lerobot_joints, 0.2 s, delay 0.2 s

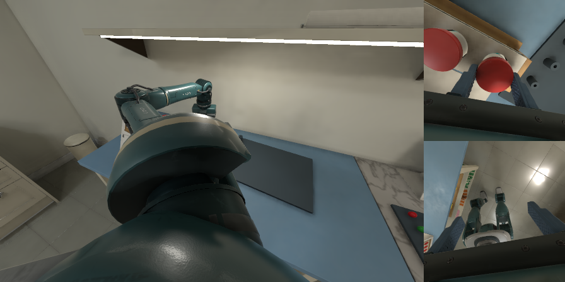R joints 128 41 -92 116 -53 98 -103, 327 -132 403, 0 0 -100, 0 -100 0, 110. L joints 95 116 -98 83 -93 84 -144, 175 702 163, 2 5 -100, 93 -37 0, 57. Torso joints 479. Base. Head 75 39. Camera 50 81 569, 20 76 -62, 97 -25 0
{"right_j1.pos": 128.5, "right_j2.pos": 40.6, "right_j3.pos": -92.0, "right_j4.pos": 115.5, "right_j5.pos": -53.5, "right_j6.pos": 97.8, "right_j7.pos": -103.0, "right_grip.pos": 100, "left_j1.pos": 94.9, "left_j2.pos": 116.4, "left_j3.pos": -98.2, "left_j4.pos": 83.5, "left_j5.pos": -93.4, "left_j6.pos": 83.7, "left_j7.pos": -144.0, "left_grip.pos": 52, "t1.pos": 478.8, "forward.pos": 0.0, "left.pos": 0.0, "turn_left.pos": 0.0, "pan.pos": 75.4, "tilt.pos": 38.6}

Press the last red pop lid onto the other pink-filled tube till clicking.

{"right_j1.pos": 128.5, "right_j2.pos": 40.5, "right_j3.pos": -92.0, "right_j4.pos": 115.4, "right_j5.pos": -53.4, "right_j6.pos": 97.8, "right_j7.pos": -102.9, "right_grip.pos": 100, "left_j1.pos": 94.5, "left_j2.pos": 116.4, "left_j3.pos": -97.8, "left_j4.pos": 83.5, "left_j5.pos": -93.3, "left_j6.pos": 84.1, "left_j7.pos": -144.1, "left_grip.pos": 64, "t1.pos": 478.8, "forward.pos": 0.1, "left.pos": 0.2, "turn_left.pos": 0.0, "pan.pos": 75.3, "tilt.pos": 38.6}
